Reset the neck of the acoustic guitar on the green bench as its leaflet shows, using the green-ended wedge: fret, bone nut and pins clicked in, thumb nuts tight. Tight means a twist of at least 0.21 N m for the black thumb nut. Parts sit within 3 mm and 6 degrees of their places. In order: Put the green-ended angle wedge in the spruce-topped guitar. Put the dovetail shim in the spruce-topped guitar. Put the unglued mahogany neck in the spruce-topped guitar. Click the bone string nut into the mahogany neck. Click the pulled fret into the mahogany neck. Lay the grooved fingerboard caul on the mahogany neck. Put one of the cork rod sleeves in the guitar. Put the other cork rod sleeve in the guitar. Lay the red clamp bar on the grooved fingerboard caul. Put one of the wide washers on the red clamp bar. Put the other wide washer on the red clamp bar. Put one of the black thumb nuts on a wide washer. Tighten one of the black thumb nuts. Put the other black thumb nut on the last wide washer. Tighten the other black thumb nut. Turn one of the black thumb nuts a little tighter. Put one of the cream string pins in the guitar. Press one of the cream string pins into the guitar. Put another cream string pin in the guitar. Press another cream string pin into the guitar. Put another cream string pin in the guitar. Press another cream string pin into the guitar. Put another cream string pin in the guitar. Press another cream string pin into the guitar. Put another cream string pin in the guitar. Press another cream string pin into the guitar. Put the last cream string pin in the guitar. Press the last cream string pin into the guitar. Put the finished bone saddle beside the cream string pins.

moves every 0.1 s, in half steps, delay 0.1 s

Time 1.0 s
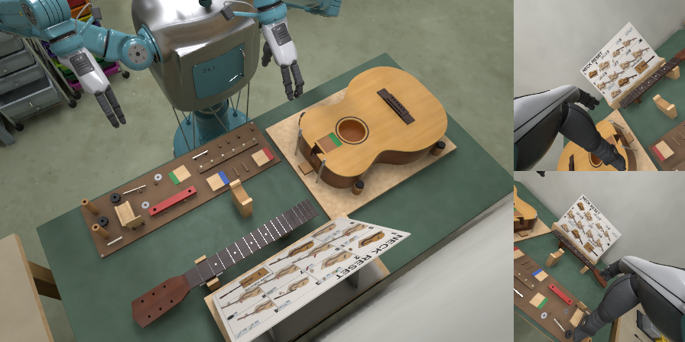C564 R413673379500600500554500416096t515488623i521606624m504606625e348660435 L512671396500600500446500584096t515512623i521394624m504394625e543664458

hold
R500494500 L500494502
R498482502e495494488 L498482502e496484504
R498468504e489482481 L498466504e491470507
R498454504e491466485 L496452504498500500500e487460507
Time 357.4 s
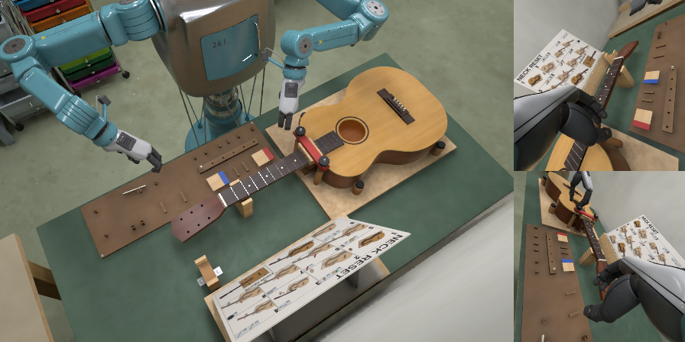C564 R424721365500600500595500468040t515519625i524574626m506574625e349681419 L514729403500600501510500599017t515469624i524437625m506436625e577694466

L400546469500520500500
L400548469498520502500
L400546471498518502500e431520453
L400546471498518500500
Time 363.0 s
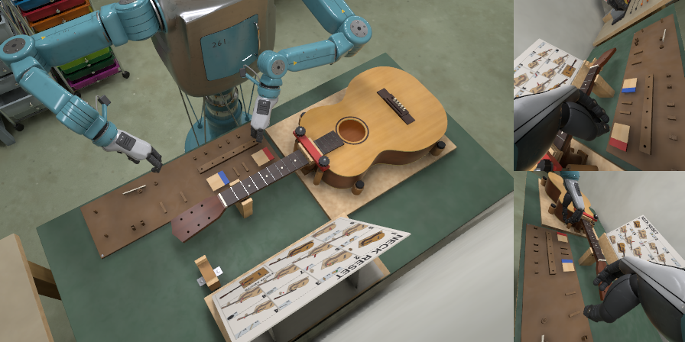C564 R424721365500600500595500468040t515519625i524574626m506574625e349681419 L506739403499600500515500599000t515460624i523446625m506445625e575699466

L598468533500480500500e557476566
L598474535500482500500
L600480535502482500500
L600488535502480500500
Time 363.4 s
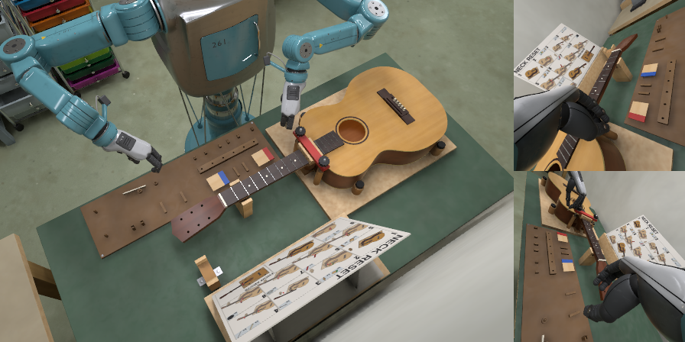C564 R424721365500600500595500468040t515519625i524574626m506574625e349681419 L527733410499600500501500600000t516460624i523446625m506445625e586695481

L602492535502480498500
L602494535502480498500
L602494533500480500500e526476586
L602494533500480500500
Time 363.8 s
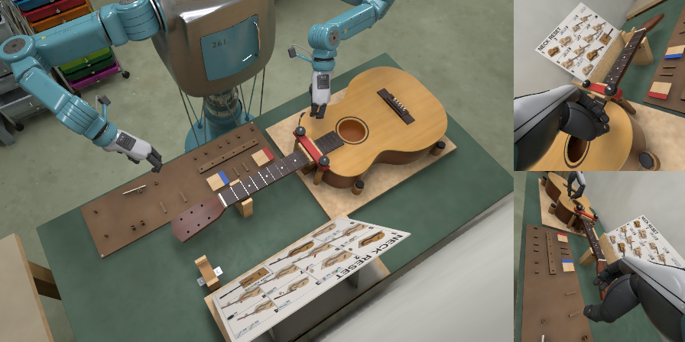C564 R424721365500600500595500468040t515519625i524574626m506574625e349681419 L548731417499600500487499599000t516460624i523446625m506445625e593691499

L602494535500480500500
L600494535500480498500
L602494535500480498500i500501500m500502500
L602494535500480500500
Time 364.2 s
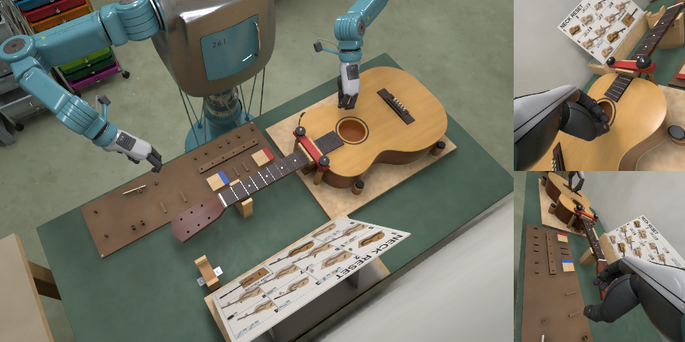C564 R424721365500600500595500468040t515519625i524574626m506574625e349681419 L570730425500600500472500596000t516460624i523446625m506445625e595687516

L602496535500480500500
L602494533500480500500
L602494535502480500500
L598496535500480500500
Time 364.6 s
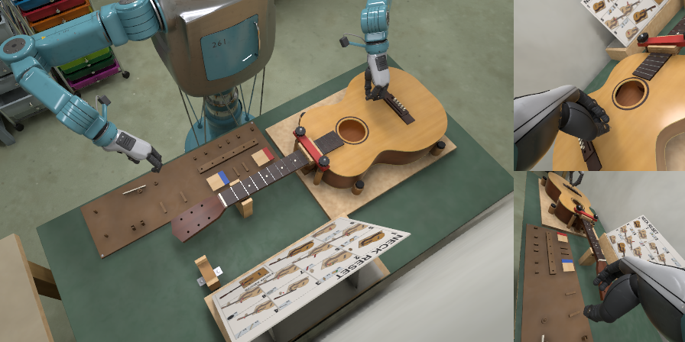C564 R424721365500600500595500468040t515519625i524574626m506574625e349681419 L592729432499600500458500591000t516460624i524446626m506445625e595683527

L590500531500482498500
L565514523500488498500
L535524513500492500500
L514520505
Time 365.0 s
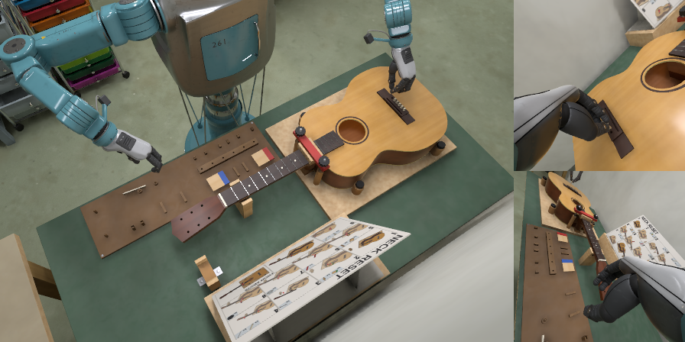C564 R424721365500600500595500468040t515519625i524574626m506574625e349681419 L608730437499600500449500586000t516460624i524446626m506445625e594683532

hold
hold
L500500500
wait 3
L500500500498500498500
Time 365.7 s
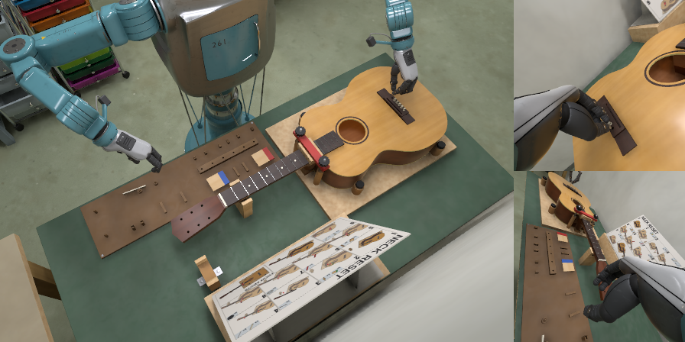C564 R424721365500600500595500468040t515519625i524574626m506574625e349681419 L609732438499600500448500585000t516460624i524446626m506445625e594683532

L500502500494500496500
L498504500494500494500
L498504502494500494500
L500502502494500494500
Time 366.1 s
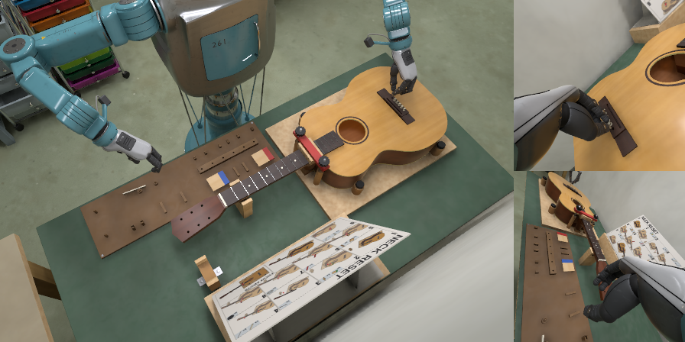C564 R424721365500600500595500468040t515519625i524574626m506574625e349681419 L609732438503600496448505585000t516460624i524446626m506445625e593683533

L500502500494500496500
L500506500494500496500
L500510500
L500510500
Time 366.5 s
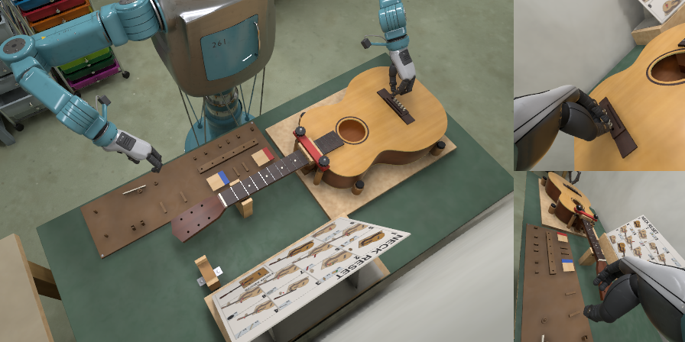C564 R424721365500600500595500468040t515519625i524574626m506574625e349681419 L609734438506600493448509585000t516460624i524446626m506445625e593683535

L500508500
L500508500
L500506500
L500504500
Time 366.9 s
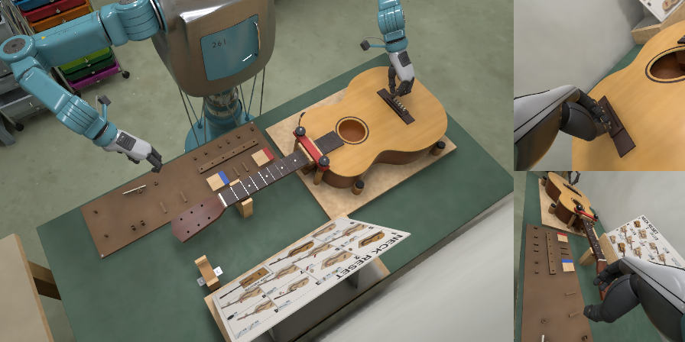C564 R424721365500600500595500468040t515519625i524574626m506574625e349681419 L609735438506600493448510585000t516460624i524446626m506445625e593683535

hold
hold
hold
L500506500
L500512500
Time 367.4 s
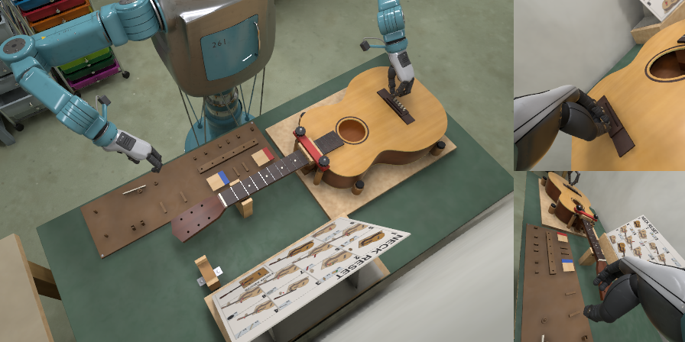C564 R424721365500600500595500468040t515519625i524574626m506574625e349681419 L609736438506600493448509585000t516460624i524446626m506445625e593683535

L500514500
L500512500i500502499
L500510500t500499499i500501499m500501499
Lt500502500i500498500m500499500
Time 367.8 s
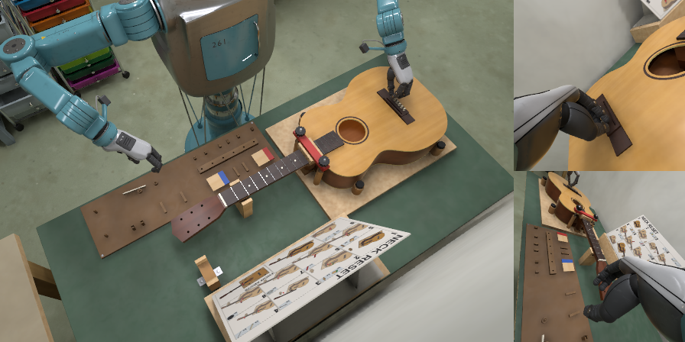C564 R423721365500600500595500468040t515519625i524574626m506574625e349681419 L609738438506600493448509585000t516460624i524447625m506445625e593684535

Lt500503500i500497500m500498500
Lt499503501i500497500
Li500497500m500498500
hold
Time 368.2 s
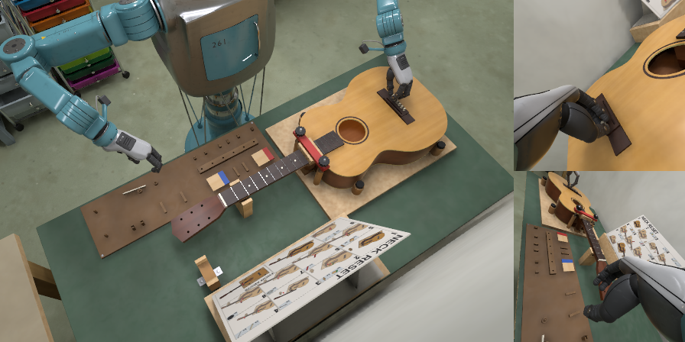C564 R424721365500600500595500468040t515519625i524574626m506574625e349681419 L609738438506600493448509585005t515463624i524444625m506443625e593684535

Li500499500
hold
Lt500502500i500499500m500498500
L500498500
L500494500m500499500
L500482498
L502474496502500500500
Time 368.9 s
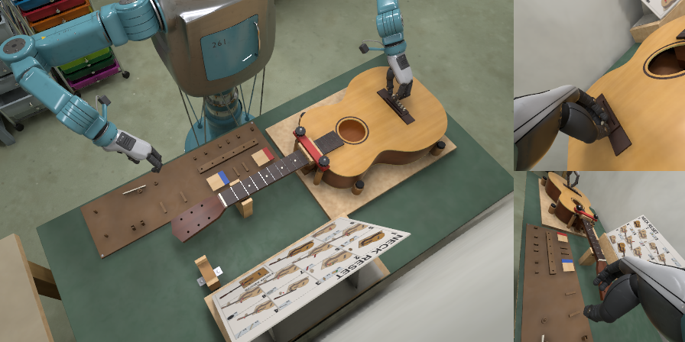C564 R424721365500600500595500468040t515519625i524574626m506574625e349681419 L609737438506600493448509585009t515465625i524442625m506441625e593683535

L507480490506500504500
L511492485507500509500e508498473
L511498483509500509500
L509500487508500507500
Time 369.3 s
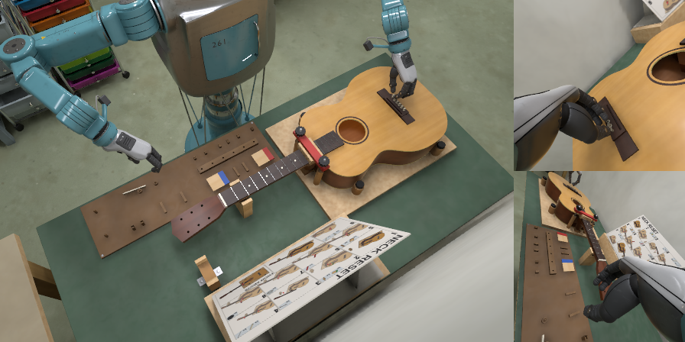C564 R423721365500600500595500468040t515519625i524574626m506574625e349681419 L610734436503600496448505585009t515465625i524442625m506441625e594683532

L505500492504500504500
L500500498
L500506500
L500512500
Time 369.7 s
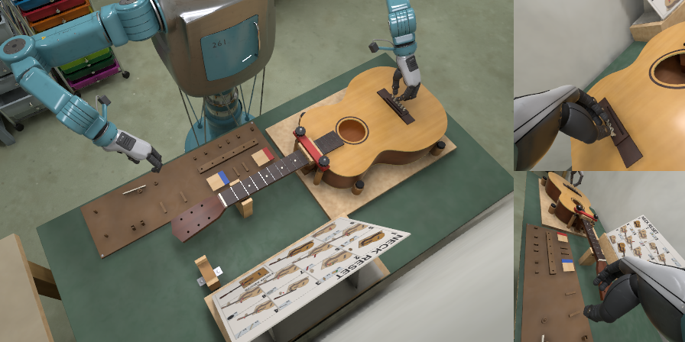C564 R424721365500600500595500468040t515519625i524574626m506574625e349681419 L611734434500600500448500585009t515465625i524442625m506441625e594684528

L500516500
L500516500
L500520500
L500522500t501499500
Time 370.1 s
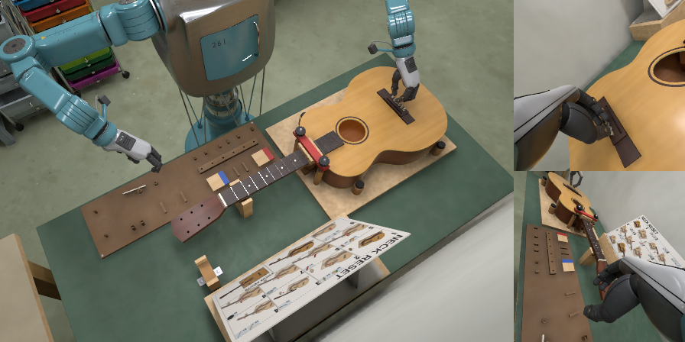C564 R423721365500600499595500468040t515519625i524574626m506574625e349681419 L611736434500600499448500585009t514466625i524442625m506441625e594684528

L500518500
hold
hold
L500502500t502499499
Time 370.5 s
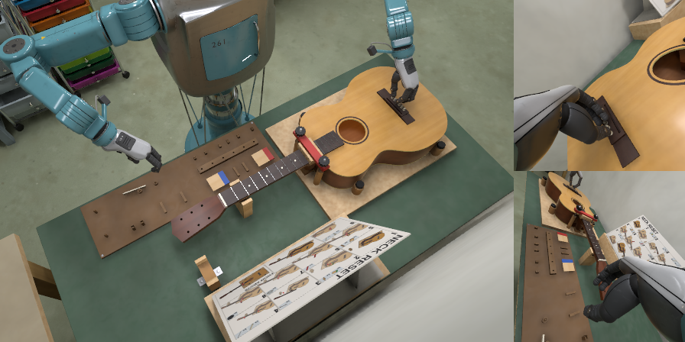C564 R423721365500600499595500468040t515519625i524574626m506574625e349681419 L611737434500600499448501585009t514466625i524442625m506441625e594685528

L500490500
L500472500
L500458500
L500460500t499500501
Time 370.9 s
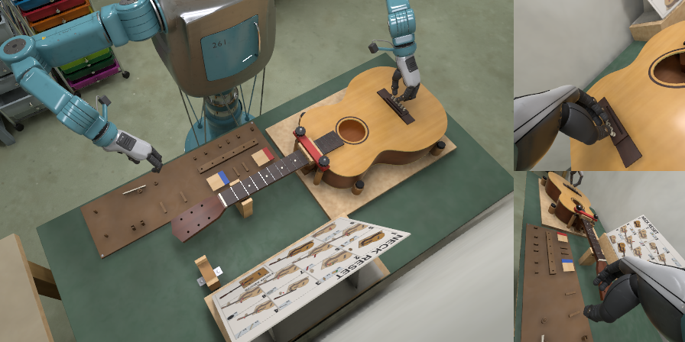C564 R423721365500600500595500468040t515519625i524574626m506574625e349681419 L611732434500600500448500585008t516465624i524442625m506441625e594683528

L502470500
L500484500
L500494500
hold
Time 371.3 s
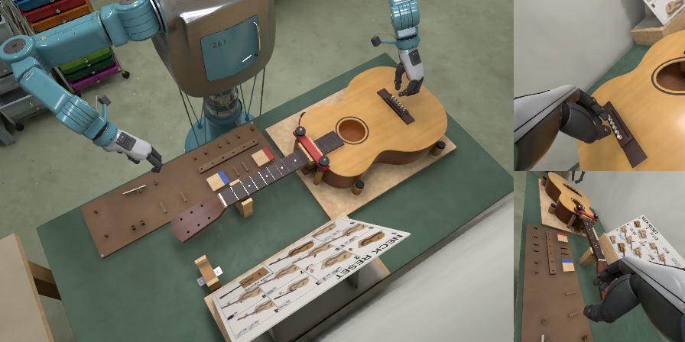C564 R424721365500600500595500468040t515519625i524574626m506574625e349681419 L611728434500600500448500585008t515465625i524442625m506441625e594682528

hold
B500499500
B500493500
B500483500
B500471500
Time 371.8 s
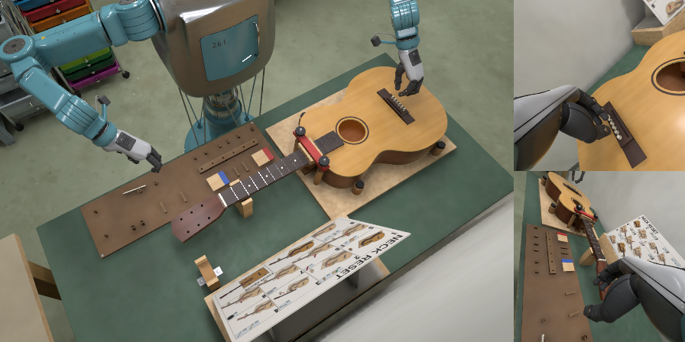C564 R422721364500600499595500468040t515519625i524574626m506574625e346681418 L610728433500600499448500585008t515465625i524442625m506441625e592682527

B499459499
B499449499
B500443500
B500439500
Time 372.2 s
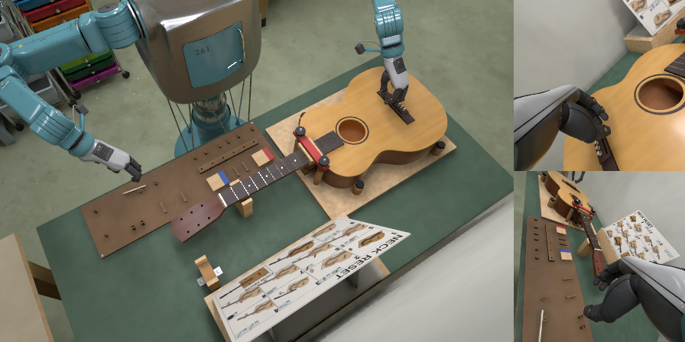C564 R405721354500600499595500468040t515519625i524574626m506574625e328681407 L593728423500600499448500585008t515465625i524442625m506441625e574682516

B500437499
B500437499
B500440499
B499446500
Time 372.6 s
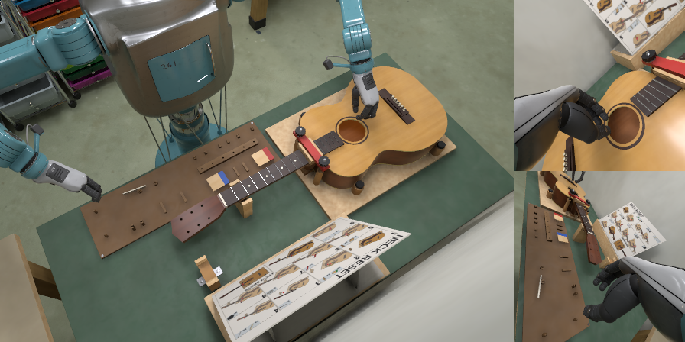C564 R384721341500600500595500468040t515519625i524574626m506574625e310681396 L572728410500600500448500585008t515465625i524442625m506441625e556682504

B499454500
B500463500
B500474499
B500487500
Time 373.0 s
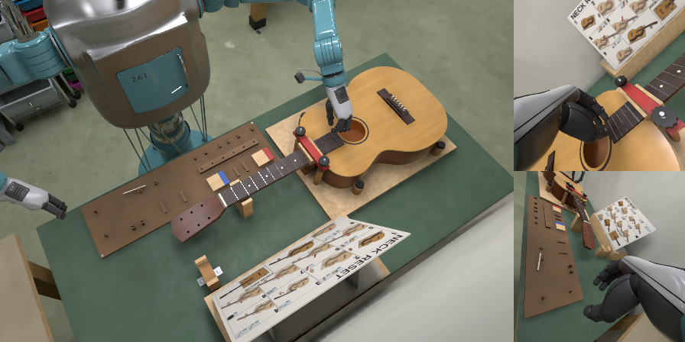C564 R365721330500600500595500468040t515519625i524574626m506574625e290681384 L553728399500600500448500585008t515465625i524442625m506441625e536682492

hold
hold
hold
hold
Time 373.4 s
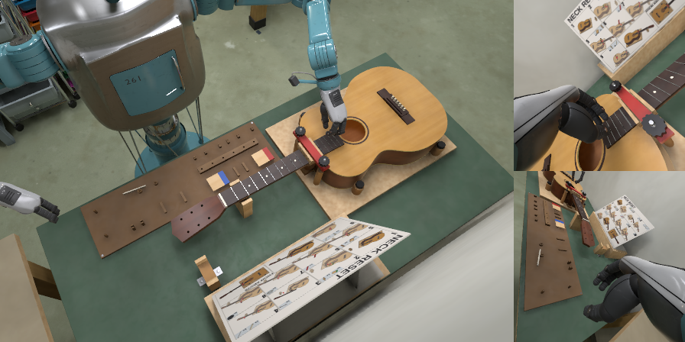C564 R364721329500600499595500468040t515519625i524574626m506574625e290681384 L552728398500600499448500585008t515465625i524442625m506441625e535682492

hold
hold
hold
L478494494500508500500
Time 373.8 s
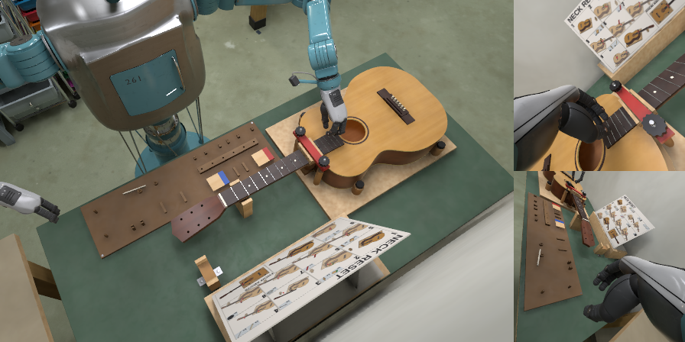C564 R364721329500600500595500468040t515519625i524574626m506574625e289681384 L552728398500600500448500585008t515465625i524442625m506441625e535682492

L453486491500516500500
L429478485500522500500
L411476480500528500500
L399486477500532500500
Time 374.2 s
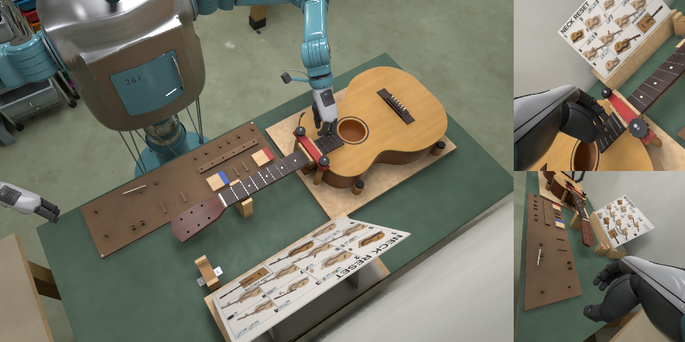C564 R364721329500600500595500468040t515519625i524574626m506574625e289681384 L541725396500600500459500591008t515465625i524442625m506441625e535682490

L395502476500534500500
L397518476500534502500
L397526478500534502500
L397530478500534500500e501516456
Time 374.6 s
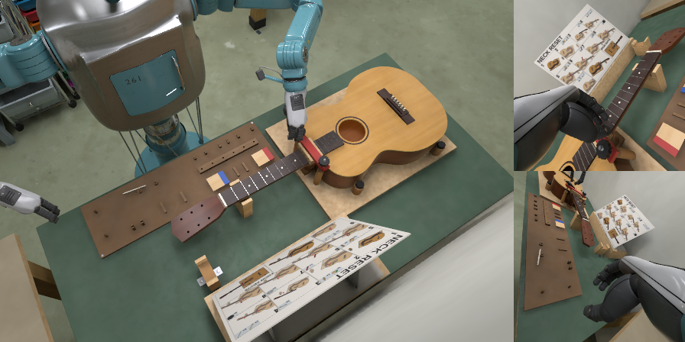C564 R363721329500600500595500468040t515519625i524574626m506574625e289681384 L519726391500600499483501598008t515465625i524442625m506441625e536686484

L397530476500534500500
L399530477500534500500
L399532479500534502500
L397530478500534502500
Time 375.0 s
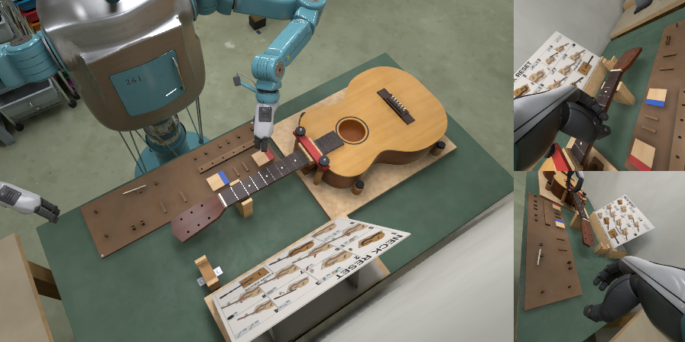C564 R363721329500600500595500468040t515519625i524574626m506574625e289681384 L497732386500600500508500600008t515465625i524442625m506441625e535691472

L397528478500534500500
L397528476500532500500
L399530477500532500500e475524426
L399530479500534500500
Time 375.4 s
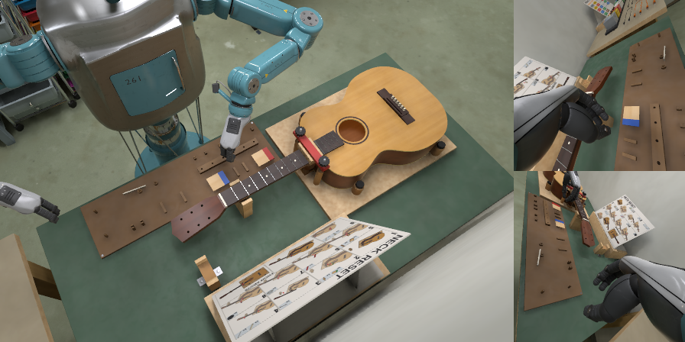C564 R364721329500600500595500468040t515519625i524574626m506574625e289681384 L475739382500600500532500595008t515465625i524442625m506441625e531697456

L399528479500534500500
L397530478500532502500
L397530476500532502500
L399528477500534502500
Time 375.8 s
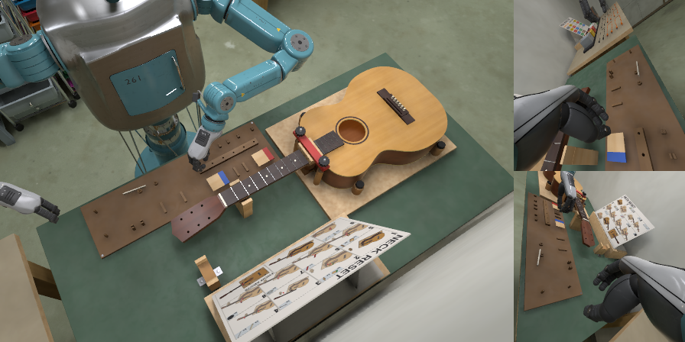C564 R364721329500600500595500468040t515519625i524574626m506574625e289681384 L453745377500600500554500584008t515465625i524442625m506441625e522703441

L399528479498534500500
L399530479498534500500
L397530478500532500500e433510435
L397528478500532500500e428506437
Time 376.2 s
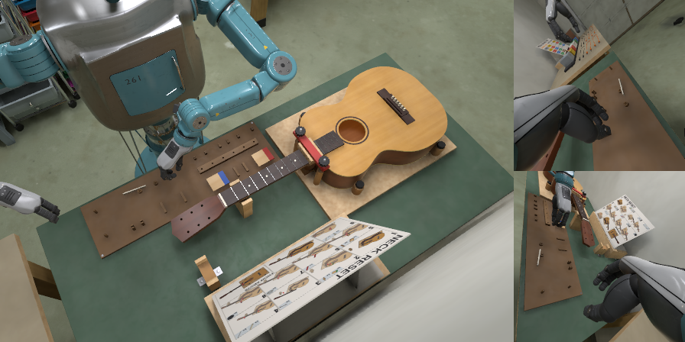C564 R364721329500600500595500468040t515519625i524574626m506574625e289681384 L431751373500600500573500568008t515465625i524442625m506441625e508707426

L399528477498532502500
L403528479498532502500
L409526481500530500500
L427520485500524500500
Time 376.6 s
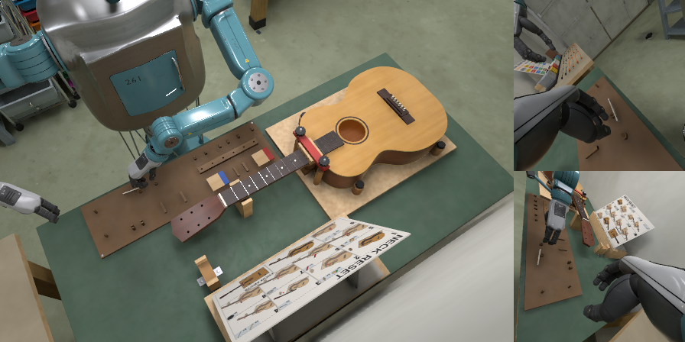C564 R364721329500600500595500468040t515519625i524574626m506574625e289681384 L410758368500600500587500549008t515465625i524442625m506441625e491708415

L449514488500516502500
L474506494498508502500
L492502497
hold
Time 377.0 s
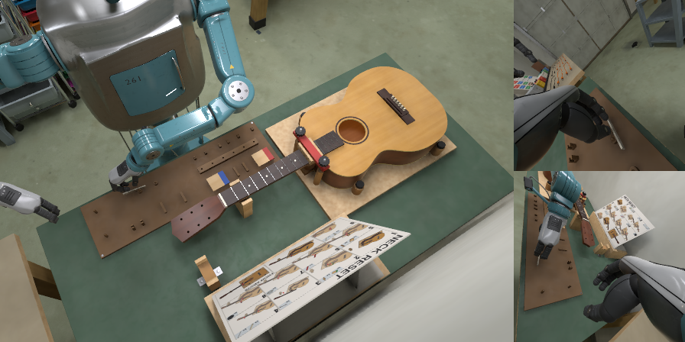C564 R364721329500600500595500468040t515519625i524574626m506574625e289681384 L401760366500600500592500540008t515465625i524442625m506441625e484709413

L500500500500500500500
Lt500501500
Lt500505501i500493502m500503498
Lt499519503i499477504m499513485
Lt500534501i496464501m499517466
Lt500539498i492462497m499511458
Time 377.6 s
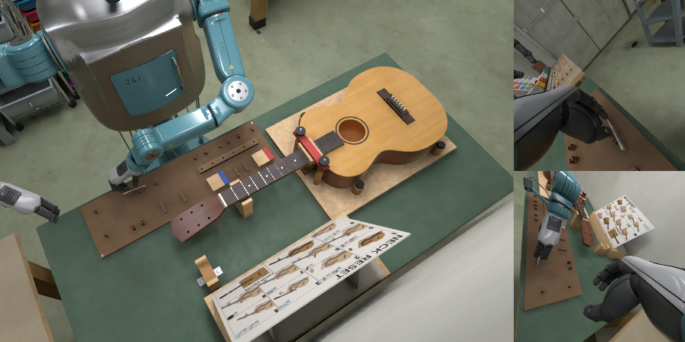C564 R364721329500600500595500468040t515519625i524574626m506574625e289681384 L401760366500600500592500540021t514475627i524428629m506450617e484709413

Lt501531496i493473495m500503468
Li495486496m501500483
hold
Lt500503499m501499496
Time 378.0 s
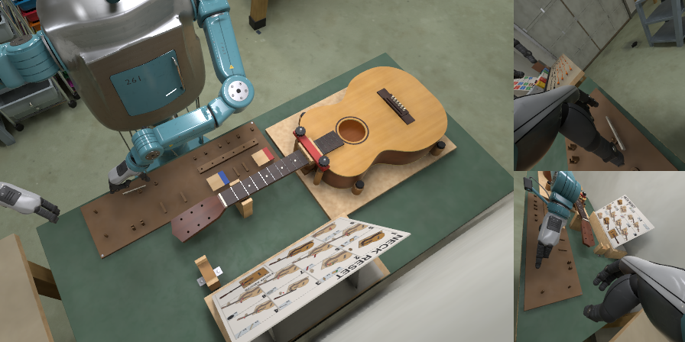C564 R363721329500600500595500468040t515519625i524574626m506574625e289681384 L401760366500600500592500540069t515510624i516395624m506457578e484709413

L500502500t500498501i499503501
L502508500t500495501i500506501
L502514502t500493502i500504501m500500499
L502520502t500485503i500511502m500500497
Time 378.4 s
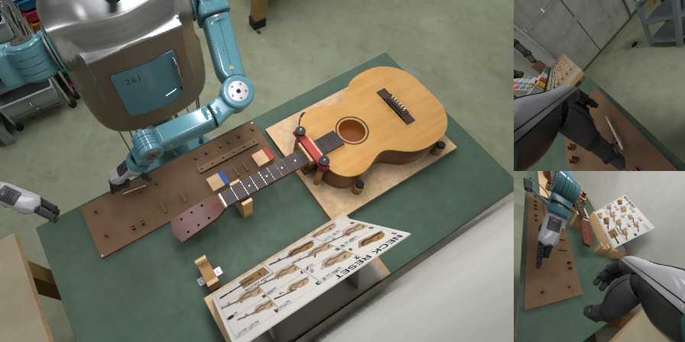C564 R363721329500600500595500468040t515519625i524574626m506574625e289681384 L401761366500600500592500540065t515509624i515401626m506456575e484710413

L502524500t500496500i500502500m500500499
L502526500
L502526500t500504499m500500501
L500518500t500491501i500511501m500500499
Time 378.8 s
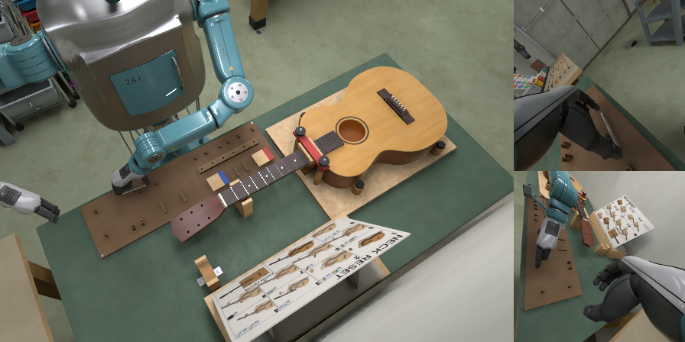C564 R364721329500600500595500468040t515519625i524574626m506574625e289681384 L401766366500600500592500540057t516502625i515404626m506456573e483712414

L500510500t499500500i500500499m500500501
L500504500t500494501i500505501m500500499
L500502500t500505499i500493499m500500501
hold
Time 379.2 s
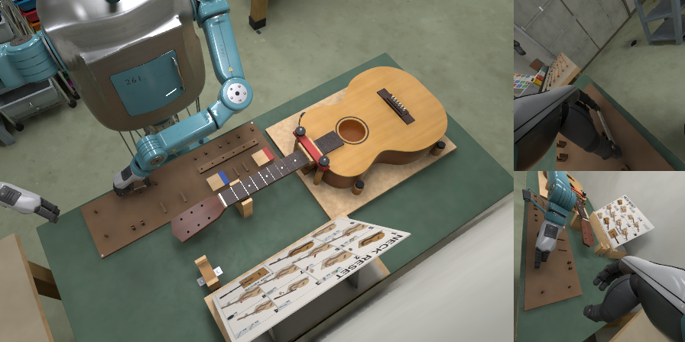C564 R363721329500600500595500468040t515519625i524574626m506574625e289681384 L401768366500600500592500540051t515499626i515408626m506456573e483713415

hold
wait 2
Lt500499500i500502500
Lt500497500i500505500
hold
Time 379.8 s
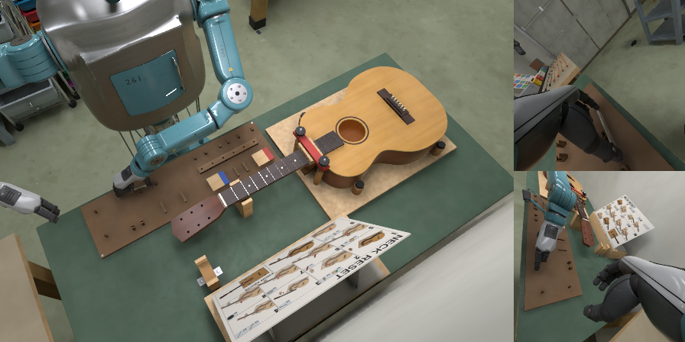C564 R364721329500600500595500468040t515519625i524574626m506574625e289681384 L401768366500600500592500540057t515502625i515405626m506456574e483713415

Lt500497500i500504500
Lt500497500i500504500
Li500504500
Lt500497500i500504500
Lt499500500i500501500
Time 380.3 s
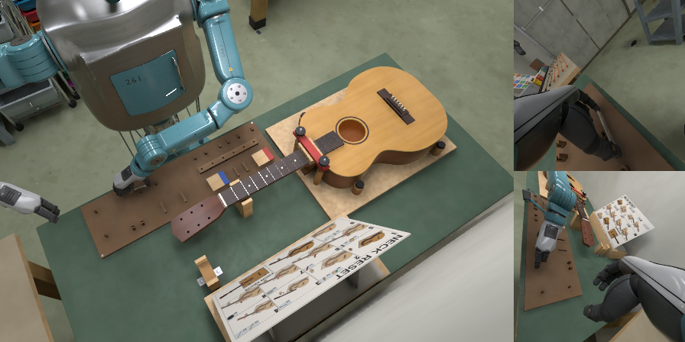C564 R364721329500600500595500468040t515519625i524574626m506574625e289681384 L401768366500600500592500540050t516498625i515411626m506456574e483713415

Lt500496500i500504500m500500499
Lt500492500i500508500m500500497
hold
Lt500490500i500510500m500500497
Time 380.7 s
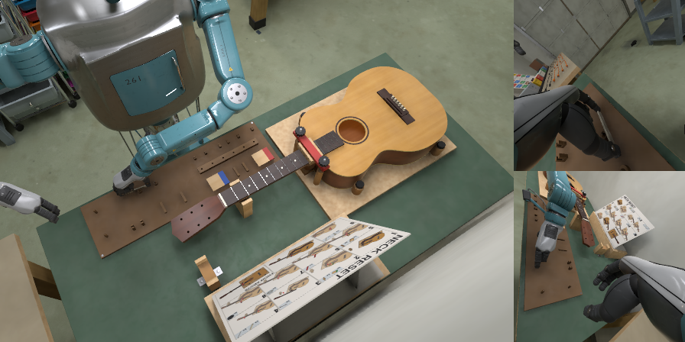C564 R364721329500600500595500468040t515519625i524574626m506574625e289681384 L401768366500600500592500540048t515497625i515412625m506456573e483713415

Lm500500497
Lm500500497
Li501510500m500500497
hold
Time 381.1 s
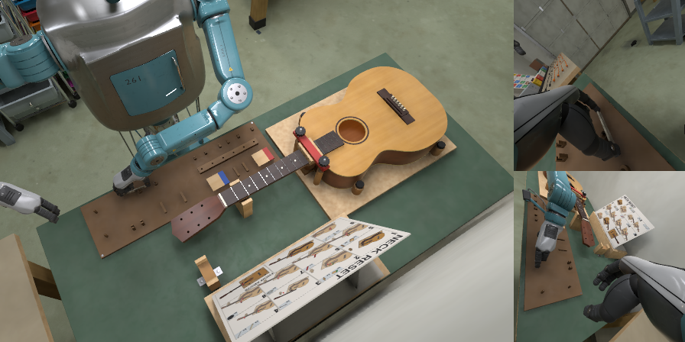C564 R364721329500600500595500468040t515519625i524574626m506574625e289681384 L401768366500600500592500540047t515497624i515412625m506456568e483713415

Lm500500497
hold
hold
L500488500m500500497
L500474500
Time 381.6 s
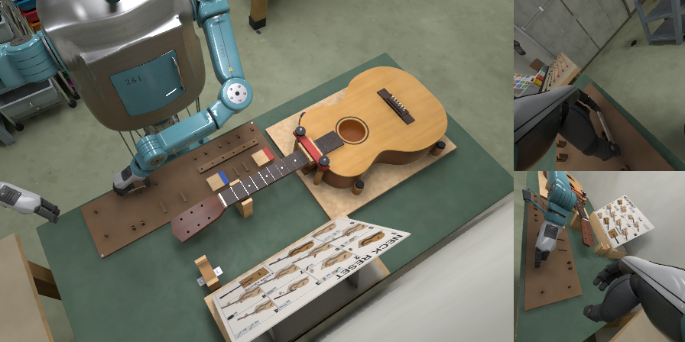C564 R364721329500600500595500468040t515519625i524574626m506574625e289681384 L401767366500600500592500540047t515497624i515412625m506456565e483713415

L500468500
L500468500
L500478500
hold
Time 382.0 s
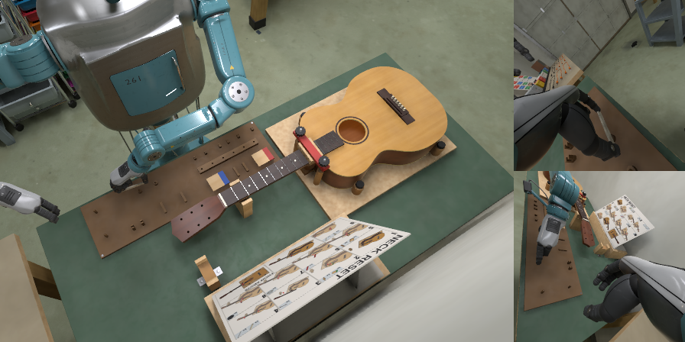C564 R363721329500600500595500468040t515519625i524574626m506574625e289681384 L401761366500600500592500540047t515497624i515412625m506456563e484710414

hold
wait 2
L500484500
L500472500e505478490
L500478500e505480492
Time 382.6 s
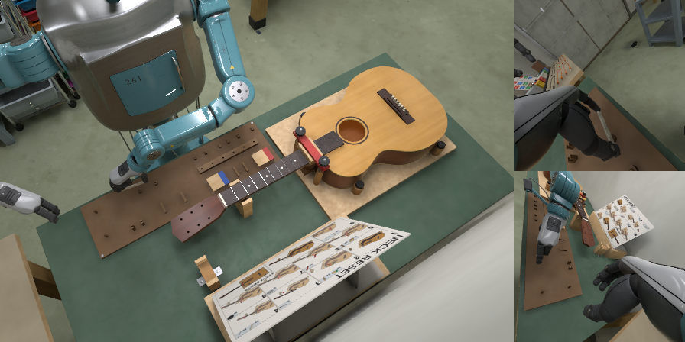C564 R364721329500600500595500468040t515519625i524574626m506574625e289681384 L401759366500600500592500540047t515497624i515412625m506456563e485708413

L500492500e500494498
hold
hold
B500501500
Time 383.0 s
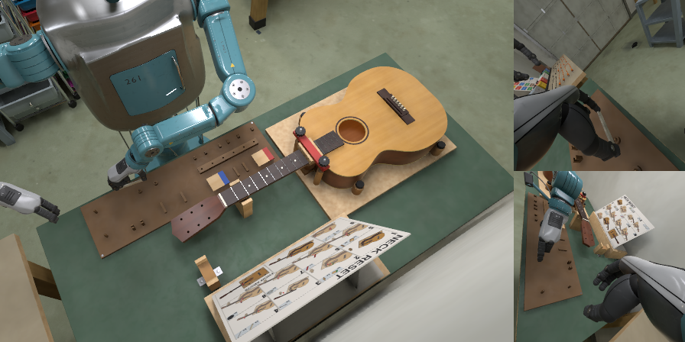C564 R364721329500600500595500468040t515519625i524574626m506574625e289681384 L401757366500600500592500540047t515497624i515412625m506456563e485707412

B500507500
B500517500
B500530500
B500541499
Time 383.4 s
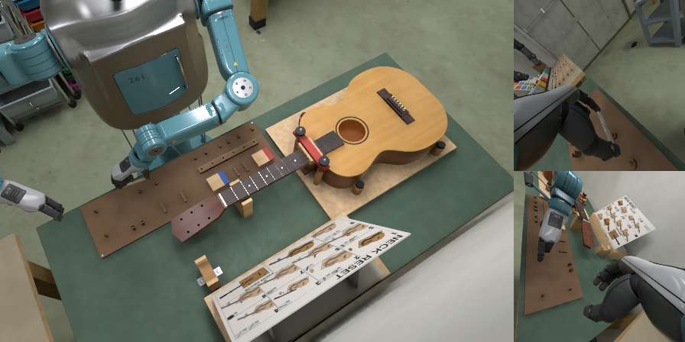C564 R369721332500600500595500468040t515519625i524574626m506574625e295681388 L407757370500600500592500540047t515497624i515412625m506456563e491707416

B500550499
B500557499
B500562500
B500564500
